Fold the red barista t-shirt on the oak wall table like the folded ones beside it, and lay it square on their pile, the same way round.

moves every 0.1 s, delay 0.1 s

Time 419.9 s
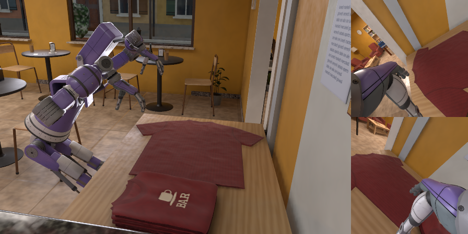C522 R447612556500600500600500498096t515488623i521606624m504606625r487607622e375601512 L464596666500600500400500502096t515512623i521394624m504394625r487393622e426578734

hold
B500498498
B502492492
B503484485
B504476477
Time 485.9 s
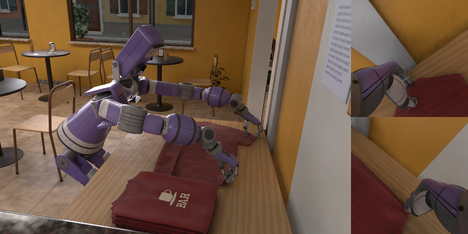C522 R554667503502600500600498491000t515543624i522550626m505551626r487547622e460596483 L610672619503600499402503520037t515480624i521427625m504427626r487427621e516619652

Lt500495500i500505500m500506500r500504500
L498503501t500495500i500507500m500506500r500504500
L497503501t500495500i500507500m500506500r500504500
L497503501t501495500i500506500m500506500r500504500
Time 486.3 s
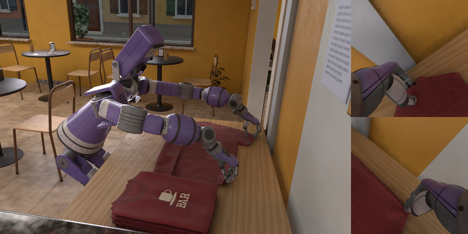C522 R554667503502600500600498491000t515543624i522550626m505551626r487547622e460596483 L609672619503600499402503520026t514475624i521433626m504435626r487432621e515619654

L497503501500500501500t500495500i500507500m500506500r500504500
L497503501t500495500i500507500m500506500r500504500
L497503501t500495500i500507500m500506500r500504500
L497503501t500494499i500508499m500506499r500504500
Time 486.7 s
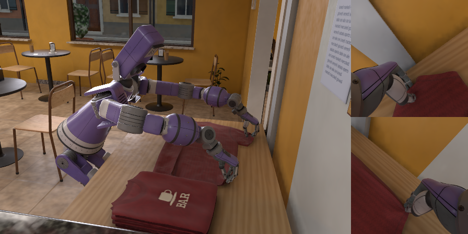C522 R554667503502600500600498491000t515543624i522550626m505551626r487547622e460596483 L608672619502600499402502520013t515470625i521441626m504443626r487437621e515619656

L497503501t500494499i500508499m500506499r500504500
L497503501t500494500i500507499m500506500r500504500
L497503501i500506498m500505500r500505500
Lt501494500r500505500
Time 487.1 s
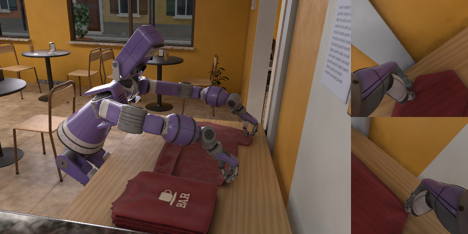C522 R554667503502600500600498491000t515543624i522550626m505551626r487547622e460596483 L607672620502600499402502520001t514465625i521449626m503449626r487442621e515619658

Lt501491497i500506498m501503498r500507500
Lt503477492i499513495m501508497r500508500
Lt505465484i497519490m502511494
Lt505462482i495520490m501512494
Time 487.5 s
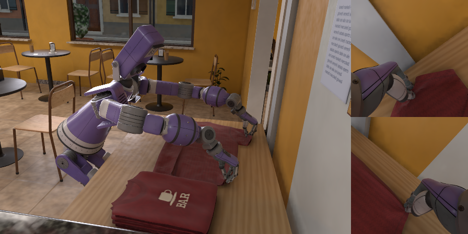C522 R554667503502600500600498491000t515543624i522550626m505551626r487547622e460596483 L606672620502600499402502520000t514465625i523452625m504452626r487450622e515619658

Li493518491
Li495520489
hold
Lm499512493
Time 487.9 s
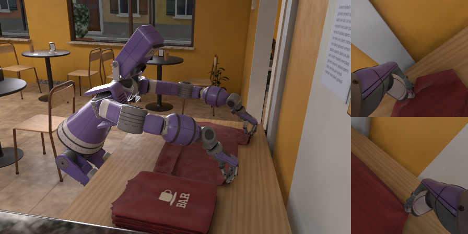C522 R554667503502600500600498491000t515543624i522550626m505551626r487547622e460596483 L606672620502600499402502520000t514463625i523451625m506452626r487453621e515619659

Lt505464482
hold
hold
hold
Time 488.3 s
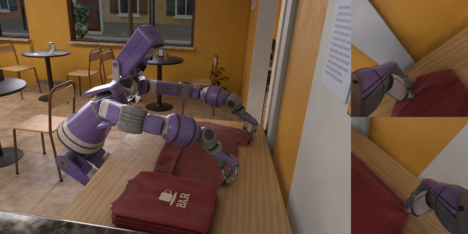C522 R554667503502600500600498491000t515543624i522550626m505551626r487547622e460596483 L606672620502600499402502520000t513463625i522451625m503452626r487453621e515619658

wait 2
L500502501
L499500501
L499497501
L498494502
L497489501
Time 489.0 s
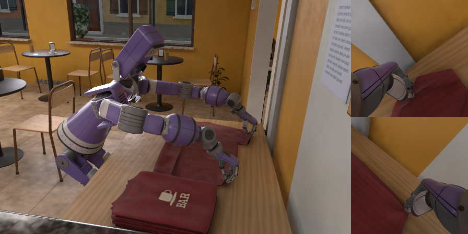C522 R554667503502600500600498491000t515543624i522550626m505551626r487547622e460596483 L606671620502600500402502520000t513463625i522451625m503452626r487453621e515619659

R499499500 L495486501e499490509
L494483501
R499499500 L491481501
R498499500 L488478502
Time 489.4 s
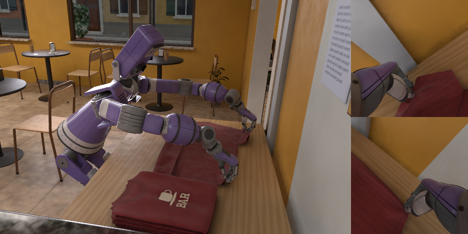C522 R554666503502600500600498491000t515543624i522550626m505551626r487547622e460596483 L604665620502600500402502520000t513463625i522451625m503452626r487453621e514615663

R497497500 L485476503500501501500
R496496500 L480474504500502501500
R495496501 L476473504500503500500
R493495501 L473474504500503500500
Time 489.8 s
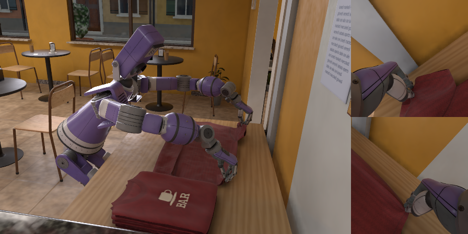C522 R552665503502600500600498491000t515543624i522550626m505551626r487547622e459595483 L597655622502600500402502521000t513463625i522451625m503452626r487453621e512611671

R492495501 L471475505e487487526
R492496502 L471480505500503501500
R491496501 L471483505500503501500
R490496502 L470485505500503501500
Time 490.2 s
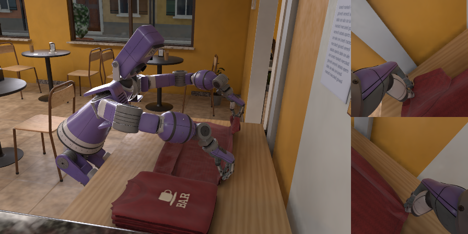C522 R549663504502600500600498491000t515543624i522550626m505551626r487547622e456595481 L585646624502600500403502525000t513463625i522451625m503452626r487453621e507607682

R489497502 L471487505500503501500
R493498501 L481492503
hold
hold
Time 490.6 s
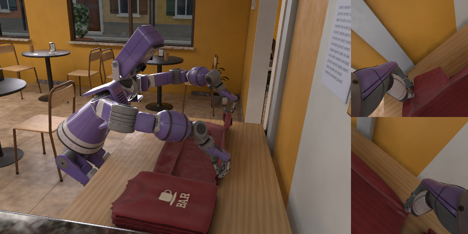C522 R546662505502600500600498491000t515543624i522550626m505551626r487547622e453594480 L575641626502600500404502528000t513463625i522451625m503452626r487453621e502605689

hold
hold
hold
hold
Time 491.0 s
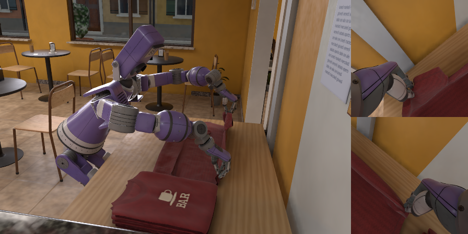C522 R546662505502600500600498491000t515543624i522550626m505551626r487547622e453594480 L576641626501600500404501528000t513463625i522451625m503452626r487453621e502605689

hold
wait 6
R495499501 L487497502500502500500
R490499501 L474495504500503500500
R488499502 L468496506500503500500e482498521
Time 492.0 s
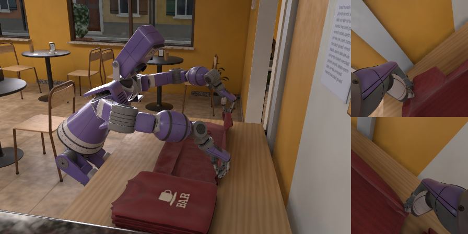C522 R545662505502600500600498491000t515543624i522550626m505551626r487547622e453594480 L572641627501600500405501530000t513463625i522451625m503452626r487453621e501605690

R489500502 L469501505500504500500e483497518
R490502502e491504495 L470508505500504501500
R490503501 L470513504500504501500
R490505501 L469518505500504502500
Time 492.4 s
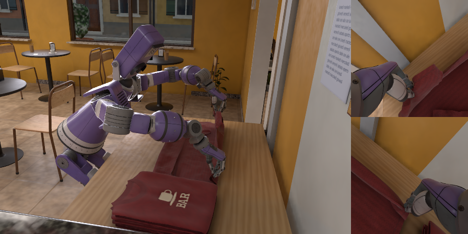C522 R540662506502600500600498491000t515543624i522550626m505551626r487547622e449595478 L559642629501600500406501535000t513463625i522451625m503452626r487453621e494605699

R491504502 L472517504500504501500
R492506502 L473519504500504501500
R493506501 L474519504500504501500
R493506501 L475520504500503501500
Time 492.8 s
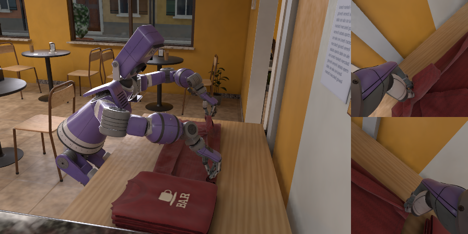C522 R536665506502600499600498491000t515543624i522550626m505551626r487547622e446596477 L548650631501600500408501540000t513463625i522451625m503452626r487453621e487608705

R493507501 L476521504500503501500
R494507501 L478522504500503501500
R495506501 L481521503500503500500
R496505501 L486519502500503500500
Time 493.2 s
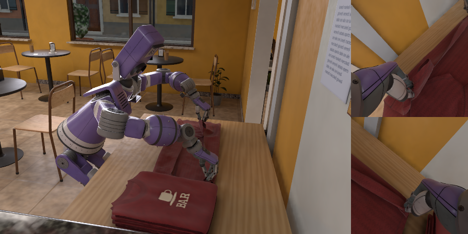C522 R534667507502600500600498491000t515543624i522550626m505551626r487547622e444597476 L538658633500600500410500544000t513463625i522451625m503452626r487453621e480610710

R497505500 L490517502
R498504500 L492515501500502501500
R499503500 L494512501
R499503500 L496510501500501500500
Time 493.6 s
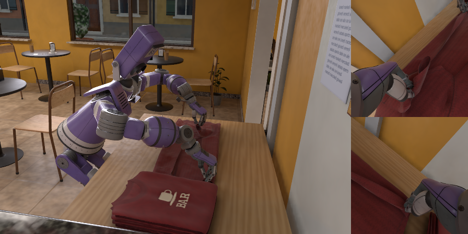C522 R533669507502600500600498491000t515543624i522550626m505551626r487547622e444598475 L534665634500600500412500547000t514463625i522451625m503452626r487453621e477612712

R499503500 L497508501
L498506500
R499501500 L499503500
L500502500
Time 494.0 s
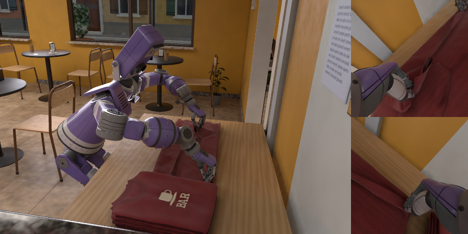C522 R532670507502600500600498491000t515543624i522550626m505551626r487547622e444598475 L533668634500600500412500547000t514463625i522451625m503452626r487453621e476613713

hold
hold
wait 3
Rt504527486i497483492m500491494r500502500 L500500500500501500500t505470486i497517492m502508495r500497500
R500501500500500501500t502509495i499498498m499502497r499511501 L500501500t503487494i498502498m501496498r500489501
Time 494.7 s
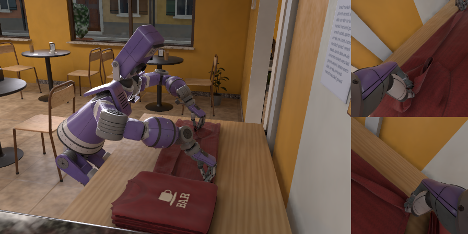C522 R532670507502600500600498491000t515543624i522550626m505551626r487547622e444598475 L533668634500600500412500547000t513463625i522451625m503452626r487453621e476613713

R499501500500500502500t500490500i500513501m500510498r500515500 L500501500501501501500t502505499i499487500m500485500r499484501
Rt500483501i499516500m500515500r500514500 L499501500t502512500i500484501m500484500r500484500
R499501499500501501500t500480502i498516499m501515501r501507499 L499500500t502515501i500484499m501485500
R499501500500500502500t500489501m500508501r500507500 L498501501500500501500t500509501i500492500m501493500r501494500
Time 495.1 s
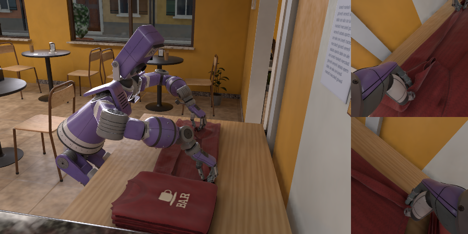C522 R532670507500600500600500491016t515532624i522563626m504563625r487562622e444598476 L532669634499600501412499548017t515469624i521437626m503437625r487436622e476613712

R498500500500500502500t500497500m500502500r500505500 L497501501t500502500
R498500500i500499500 L497501501501501501500i500501500
R498500500501500501500t500501500 L497500501501501501500t500499500
R497500501501500502500 L497500501501501502500
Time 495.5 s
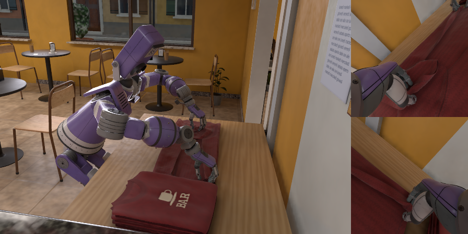C522 R531670507498600500600502491028t515526624i520569625m504568625r487568622e444598476 L531669635498600502413497549027t515474624i521432625m504432625r488432622e476613713

R496500501500500502500 L496499501501502502500
R495500501 L495499502501503502500
R494500501500500501500 L494499503501503503500
R493500501 L493499504502504503500
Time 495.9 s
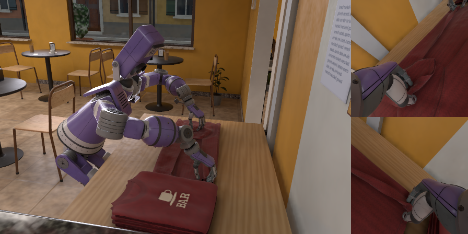C522 R529670508496600500599504491027t515526624i520568625m504568625r487568622e444598476 L529669636495600503415494552026t515474624i521433625m504432625r488432622e475613713

R493500501500500501500 L491499504503505504500
R492500501500500501500 L489499504503505504500
R491500502500500501500 L488500505503505504500
R491500502500500501500 L488500505502505504500
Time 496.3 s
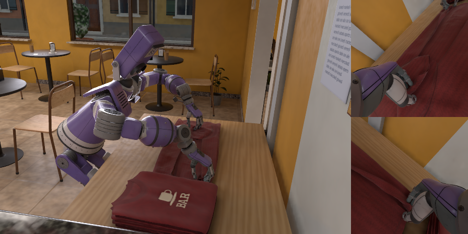C522 R526670508494600500599506491027t515526624i520568625m504568625r487568622e442598475 L525668638490599508419488557026t515474624i521433625m504432625r488432622e474612714

R491500501i501499500 L488499505502506504500
R491500501500500501500 L487499505503506504500
R491500501 L487499505503505504500
R491500502 L487499504503505504500
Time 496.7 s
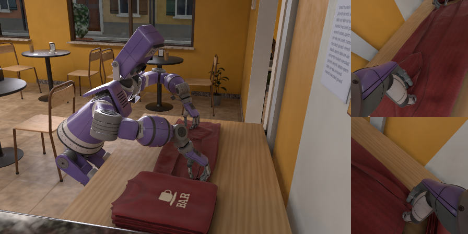C522 R522670509494600500599506491026t515526624i521568625m504568625r487568622e439598474 L520668640486598512424481563026t515474624i521433625m504432625r488432622e472611715

R491500502500500501500 L487499504503505504500
R491500502i500499501 L487500504504506504500
R491500501 L487500504504506504500
R491500501500500501500 L488499504503505504500
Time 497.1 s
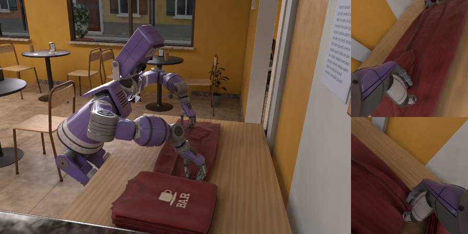C522 R518670510493600500599507491026t515526624i521568626m504568625r487568622e436599473 L514668642482597519431474567026t515474624i521433625m504432625r488432622e470611715

R491500501i499499500 L488498504503505504500
R492500501i499499499 L489498504503505503500
R493499501 L491497503503505503500
R494497502500499501500 L493496503502505502500
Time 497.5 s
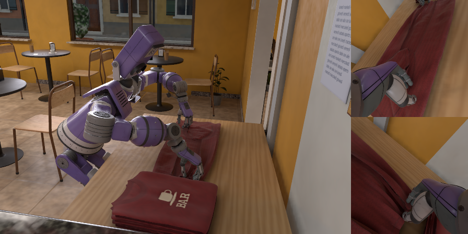C522 R515670510492600500599508491026t515526624i521567626m504568625r487568622e433600473 L510667644479595524437468571026t515474624i521433625m504432625r488432622e470610716

R495493502500498501500 L493492503501504501500
R496488501500498500500i500501500 L494488503500504500500
R496485501501498500500 L495485503500504500500
R496484502500497500500 L498483503499505500500
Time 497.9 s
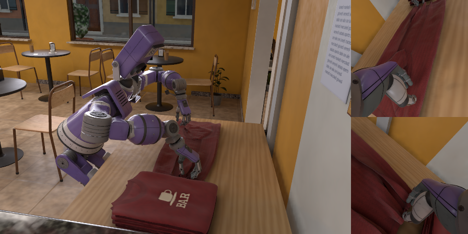C522 R513666511491600500599509493026t515526624i521567625m504568625r487568622e431600472 L507663646480594527442466574026t515474624i521433625m504432625r488432622e468610716

R497483503500496499500 L502483504498506499500
R497482504500495499500 L505484506496507497500
R497480505500494499500 L507483507495507497500
R498479506500494499500 L510482507495507497500
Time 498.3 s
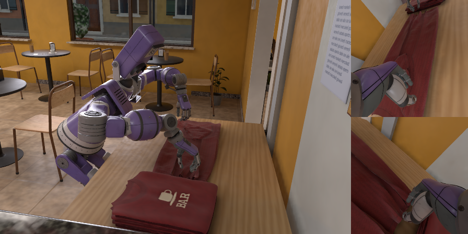C522 R512659512493600500600507499026t515526624i521567625m504568625r487568622e428599472 L508656648484596524448471580026t515474624i521433625m504432625r488432622e465608718

R499477507500494498500 L514481507495507497500
R499477508500494498500e498499500 L515482507495507497500
R499484505 L510488505497505498500
L504496502
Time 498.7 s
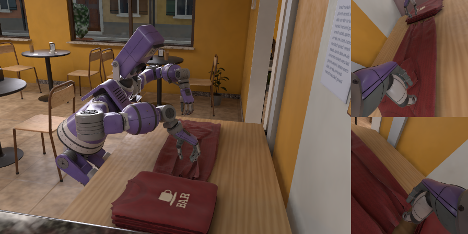C522 R511649515495600499600505508026t515526624i521567625m504568625r487568622e426598472 L514649650490598519456479587026t515474624i521433625m504432625r488432622e463607719

R500500500
hold
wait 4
L499501500
hold
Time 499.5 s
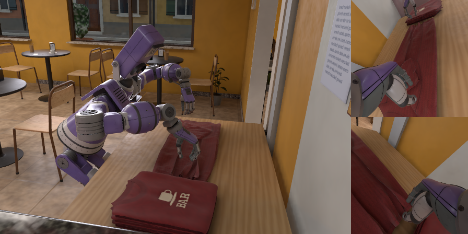C522 R511649516495600499600505508026t515526624i521567625m504568625r487568622e426598472 L514648650491598519456479587026t515474624i521433625m504432625r488432622e463607718

L500500500
hold
R502501500500500501500
R505502499500501502500
R511506498500502503500
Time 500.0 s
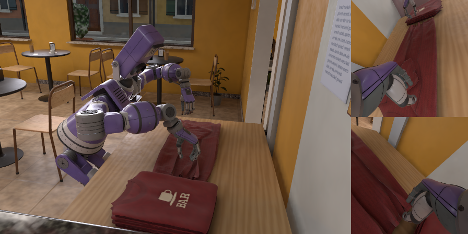C522 R511649515494600499600506508026t515526624i521567625m504568625r487568622e427598472 L514648650491598519456479587026t515474624i521433625m504432625r488432622e463607719

R517510496500504504500
R522513495500505506500
R524515495500506508500
R524517495500507509500
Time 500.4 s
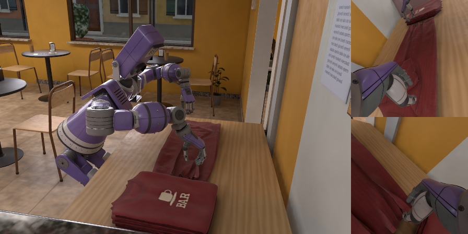C522 R519654514487599500599513502026t515526624i521567625m504568625r487568622e435594474 L514648650491598519456479587026t515474624i521433625m504432625r488432622e463607718

R521517495500507508500
R517517496500507508500
R513518497500507508500
R510518498499506507500
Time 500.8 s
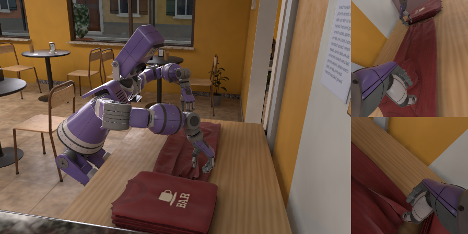C522 R526661512474597503596526492026t515526624i521567625m504568625r487568622e448591478 L514648650491598519456479587026t515474624i521433625m504432625r488432622e463607718

R505517499499503504500
R502516499
R501514499500501500500
R501512500
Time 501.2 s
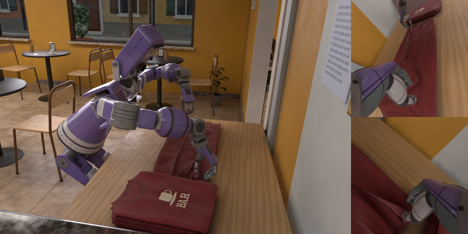C522 R528668511469595504594531488026t515526624i521567625m504568625r487568622e454592481 L514648650491598519456479587026t515474624i521433625m504432625r488432622e463607718

R501508500
R501505500
hold
R502501499i501502501
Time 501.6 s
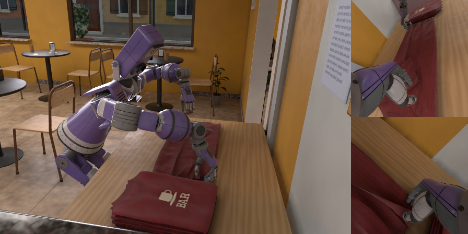C522 R528670511469595504594531488025t515526624i520566625m504567625r487568622e455593481 L514648650491598519456479587026t515474624i521433625m504432625r488432622e463607718

R504501499
R506501499
R507501499i500503501
R507501498i500504501m500502501e504506501
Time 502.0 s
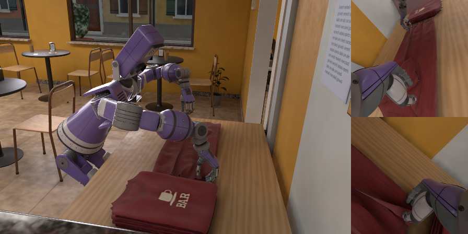C522 R530670511469595504594531488025t515526624i521565625m504567625r487568622e457593482 L514648650491598519456479587026t515474624i521433625m504432625r488432622e463607719

R507502498e503504501
R507502498i500505501
R507501499
R505502499
